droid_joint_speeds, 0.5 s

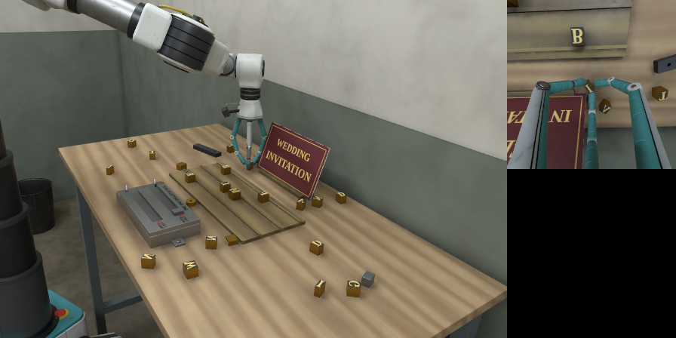R joints 46 59 -65 87 69 -75 -7, 539 -464 23, 0 0 -100, 84 55 0, 21, tips 0 -19 200, 11 7 198, -15 11 200. Torso joints 534. Base. Camera -489 -1112 529, 78 48 -40, 53 -85 3

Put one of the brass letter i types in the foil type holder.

[0.05, 0.16, 0.08, 0.22, 0.11, -0.15, 0.10, 0.99, 0.000, 0.009, -0.001, -0.008, -0.005, -0.003, 0.007, -0.009, -0.003, 0.000, 0.000, 0.000, 0.000]
